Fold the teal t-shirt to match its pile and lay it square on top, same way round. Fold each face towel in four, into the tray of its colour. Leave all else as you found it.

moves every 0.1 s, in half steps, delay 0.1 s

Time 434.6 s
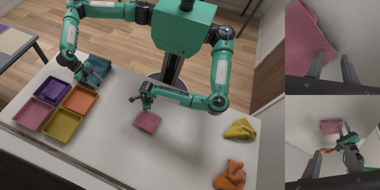C560 R447700382569567473537500593043e406658490 L512755370502599489485511598034e599686348

hold
hold
hold
L504504501
L504510501
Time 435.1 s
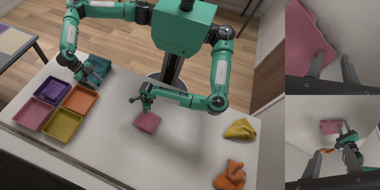C560 R447700382569567473537500593043e406658490 L512756370502599489485511598034e599687348

L502514501
L502514501
L501514502
L502514501
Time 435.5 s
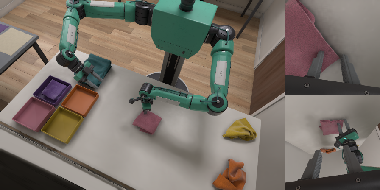C560 R447700382569567473537500593043e406658490 L512759370501599489485511598034e599688348

hold
L504510501502500499497
L504510501502500499496
hold
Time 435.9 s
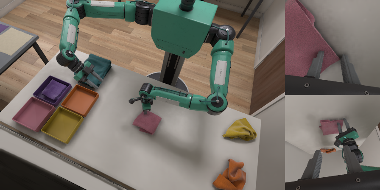C560 R447700382569567473537500593043e406658490 L512759369502599488485512598031e599688348

L503510503502500501503
hold
hold
R502498501
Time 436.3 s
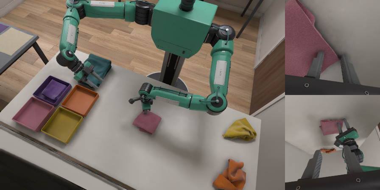C560 R447700382569567473537500593043e406658490 L512759370502599488485512598034e598688349

hold
L504508501
L504506499
L504504495504500501495
L504504493
L504506493502500501495
L506506493
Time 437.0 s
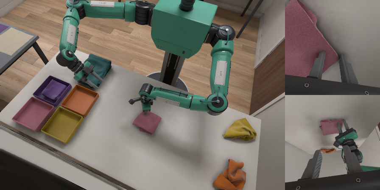C560 R447700382569567473537500593043e406658490 L512759368501599489485512598024e599688348

L506506493502500499495e502496499
L505504489
L505504489502500501495
hold
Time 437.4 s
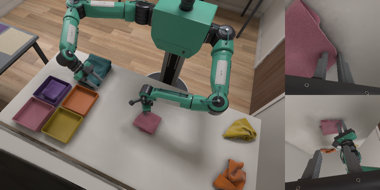C560 R447700382569567473537500593043e406658490 L513759367502599489485511598014e600687348

L505506497500500500496
hold
L504506501502500499497
hold
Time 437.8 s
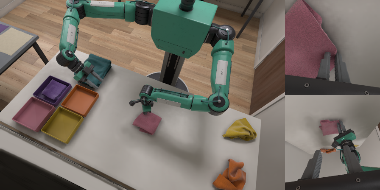C560 R447700382569567473537500593043e406658490 L513759366502599489485511598005e600687348

L504506501502498501497
hold
L504506501500500500500
hold
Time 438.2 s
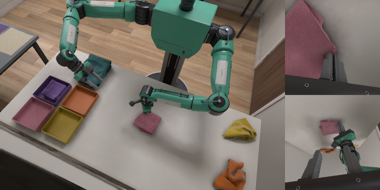C560 R447700382569567473537500593043e406658490 L513759366502599489485511598002e600687348

hold
L503506503502500501504
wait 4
L504498499
L505490497504502499500
L505486497504504499500
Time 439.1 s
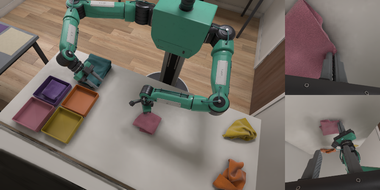C560 R447700382569567473537500593043e406658490 L513758366501599489485511598003e601686348

L506482495
L507480498502502501500
L507480498502504501500
L505480497502504501500
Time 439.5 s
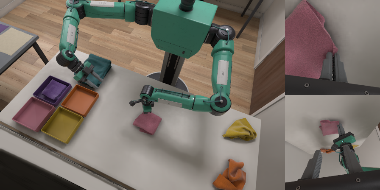C560 R447700382569567473537500593043e406658490 L514755365501600492488508599003e602685347

L504478495504504501500
L506472495504506501500
L508466494506510502500
L508464494506512500500
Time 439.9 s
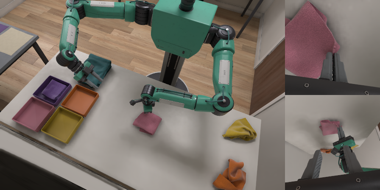C560 R447700382569567473537500593043e406658490 L514750364500600494491506599003e605682346

L507464492506514500500
L506464493506514500500
L506466493506512500500
L506476495504508501500
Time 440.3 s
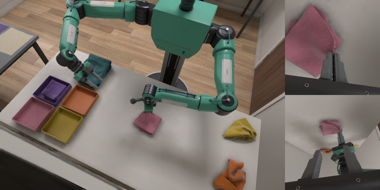C560 R447700382569567473537500593043e406658490 L515742362500600499502501600003e606679345

hold
hold
hold
hold
R506496500499500498500 L505480497500504500500e501486498
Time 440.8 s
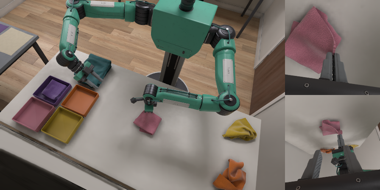C560 R447700382569567473537500593043e406658490 L516741362500600500503500600003e607678345

R511492499 L508460494500508500500e501472496
R513490498497500495500 L511450493500510500500
R513490498497500495500 L511450493500510500500
R511492497497500495500 L509452492500510500500
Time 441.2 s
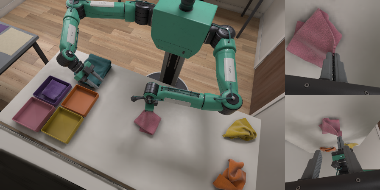C560 R448699382571564472537500593043e406658490 L517733360500600500509500600003e609673344

R511490497497500495500 L509450492500510500500
R511490497497500495500 L511452493500510500500
R513490500499500496500 L511450493500510500500
R513490500499500496500 L509452492500510500500
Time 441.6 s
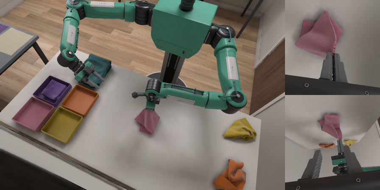C560 R450697381573561471537500593043e406658490 L518723358500600500516500599003e611668344

R513490498497500495500 L509452492500510500500
R511492497497500495500 L509452492500508500500
R516490496498500493500 L511450493500508500500
R529482492497500491500e502496488 L515450492500508500500e509472498
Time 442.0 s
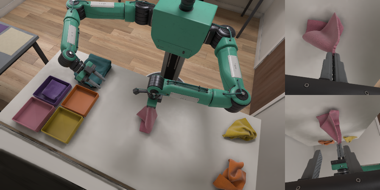C560 R452696380576558470537500593043e406659490 L520713357500600500522500598003e612663343

R544476484493500488500 L519448491500508500500e513472500
R554472481494500486500 L522448490500506500500e515474500
R554472481494502484500 L522448488500506500500e516474501
R552470480494502484500 L522448490500506500500
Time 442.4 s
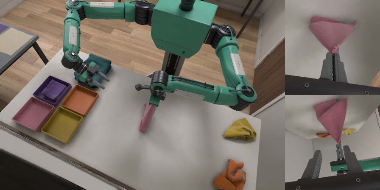C560 R461691377581550468537500593043e406659486 L523703354500600500527500596003e616657343

R551470482492500483500 L522448490500506500500
R553470482492500483500 L522448490500506500500
R554472481492500485497 L522448490500504500500
R554470481494500486500 L522448490500506500500
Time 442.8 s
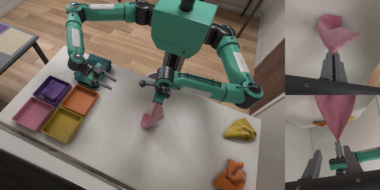C560 R471685372586538466537500593043e406661482 L527692352500600500531500595003e619652344

R552472480494500484500e504504472 L522450490500506500500
R552470480492500483500 L520448489500506500500
R552470480492500483500 L520448489500506500500e515462506
R551472482494500484500 L522448490498506499500e517444511
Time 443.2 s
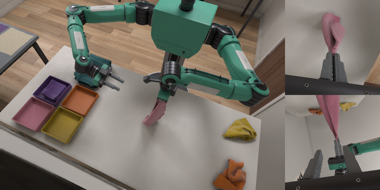C560 R482680368590526464537500593040e407662476 L531681349500600500535500594003e622646345

R551472484494500486500 L522450490e517442513
R544478486495500490500 L521460492500504500500e516464509
R537486488496500493500 L519472493
R531492488 L519480491
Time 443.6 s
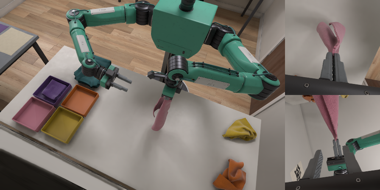C560 R491675364592517464537500593040e408664471 L535672347500600500538500593003e626637347

R530492490499500496500 L519480491500502500500
R530490490497502495500 L519480493e515490505
R532492491497500495500 L518480495500504500500e517482507
R529492492497500495500 L519478493e514478508
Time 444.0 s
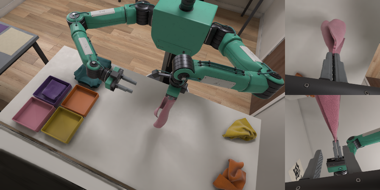C560 R497674362592513463537500593040e409666467 L538669345500600500539500592003e629635348

R530490490 L519478493e514480508
R530492490499500496500 L519480493500502500500e513486506
R529492492499500496500 L519482493
R518494495 L511488497
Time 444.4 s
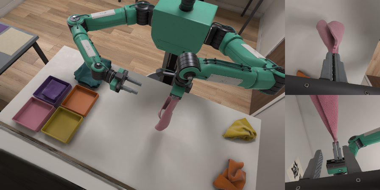C560 R503672359593510463537499593040e411667462 L542664343500600500540500592003e633631349

R508496500498500499500 L506494502
R501498502 L501496502
hold
hold
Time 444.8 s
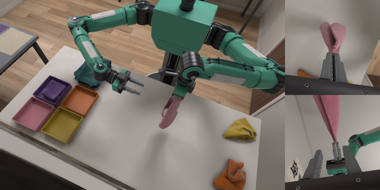C560 R505672359593509463537500593040e411667462 L543663343500600500540500592003e633631349

hold
hold
hold
hold
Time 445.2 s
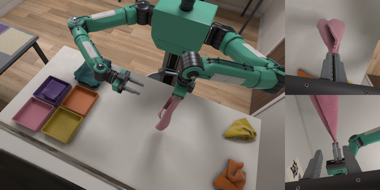C560 R505672359593509463537500593040e411667462 L543663343500600500540500592003e633631349

hold
hold
hold
hold
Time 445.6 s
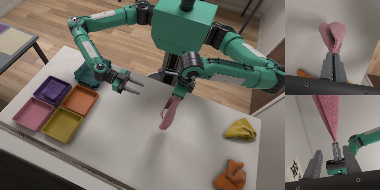C560 R505672359593509463537500593040e411667462 L543663343500600500540500592003e633631349

hold
hold
hold
hold
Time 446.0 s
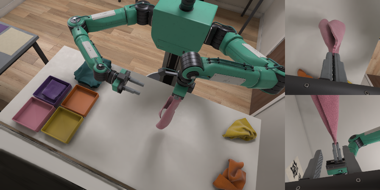C560 R505672359593509463537500593040e411667462 L543663343500600500540500592003e633631349

hold
hold
hold
hold
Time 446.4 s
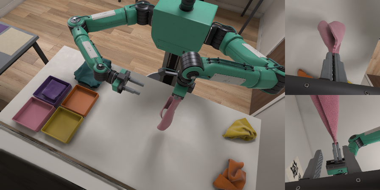C560 R505672359593509463537500593040e411667462 L543663343500600500540500592003e633631349

hold
hold
hold
hold
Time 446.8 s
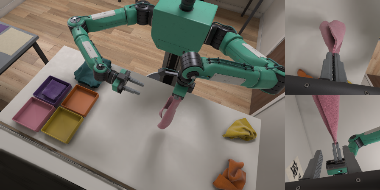C560 R505672359593509463537500593040e411667462 L543663343500600500540500592003e633631349

hold
hold
hold
hold
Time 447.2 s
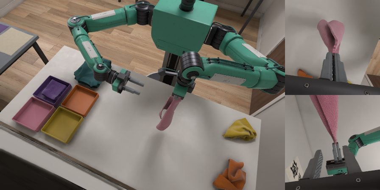C560 R505672359593509463537500593040e411667462 L543663343500600500540500592003e633631349

hold
hold
hold
hold
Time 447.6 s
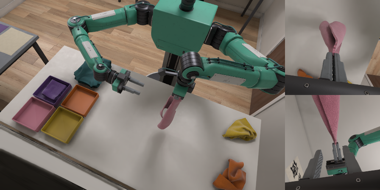C560 R505672359593509463537500593040e411667462 L543663343500600500540500592003e633631349

hold
hold
hold
hold
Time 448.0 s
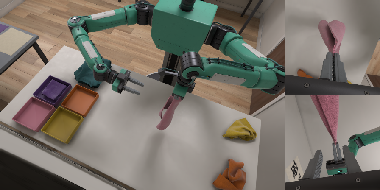C560 R505672359593509463537500593040e411667462 L543663343500600500540500592003e633631349

hold
hold
hold
hold
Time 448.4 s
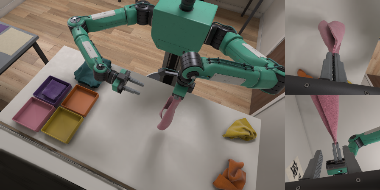C560 R505672359593509463537500593040e411667462 L543663343500600500540500592003e633631349

hold
hold
hold
hold
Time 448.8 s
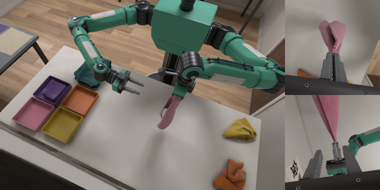C560 R505672359593509463537500593040e411667462 L543663343500600500540500592003e633631349

hold
hold
hold
hold
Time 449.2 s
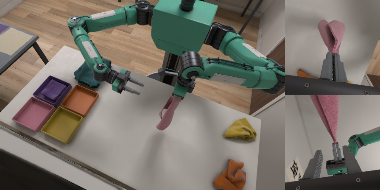C560 R505672359593509463537500593040e411667462 L543663343500600500540500592003e633631349

hold
hold
hold
hold
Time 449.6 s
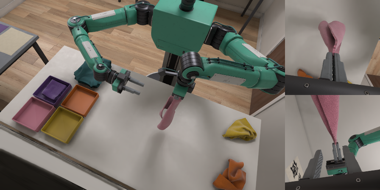C560 R505672359593509463537500593040e411667462 L543663343500600500540500592003e633631349

hold
hold
hold
hold
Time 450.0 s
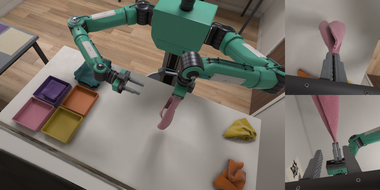C560 R505672359593509463537500593040e411667462 L543663343500600500540500592003e633631349

hold
hold
hold
hold
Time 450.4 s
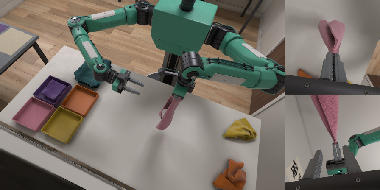C560 R505672359593509463537500593040e411667462 L543663343500600500540500592003e633631349

R529496492
R555492483
R571492477
R569492477
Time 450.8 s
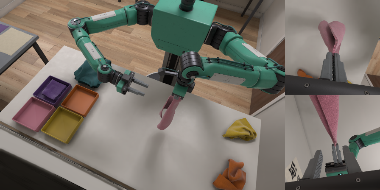C560 R514671355593509463537500593040e413667455 L543663343500600500540500592003e633631349

R569492479e527490443
R566492480e529486444
R566492480
R565494480
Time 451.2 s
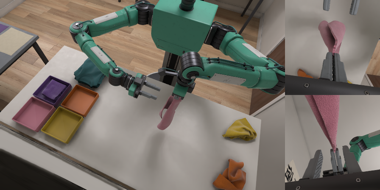C560 R529670350593509463537500593040e419665444 L543663343500600500540500592003e633631349

R553494482
R540496485500502500497
R533498489
R533498489
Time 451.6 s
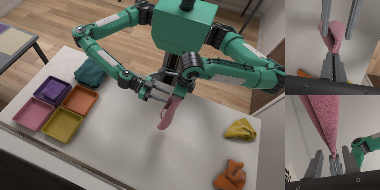C560 R538669346592509463537500593037e424664436 L543663343500600500540500592003e633631349

R533498489
R531498488500500500495
R521500492
R509500497500500500495
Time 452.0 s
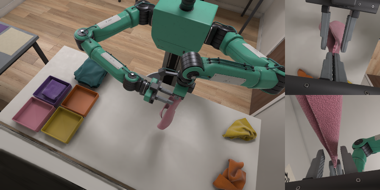C560 R543669344592509463537500593032e427664431 L543663343500600500540500592003e633631349

R502502501
R502502501500500500495
R502504501
R501508502499500502495
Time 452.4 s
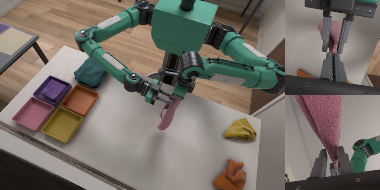C560 R543671343592509463537500593017e428664431 L543663343500600500540500592003e633631349

R499518502
R501528502500500500495
R502534501
R502534501
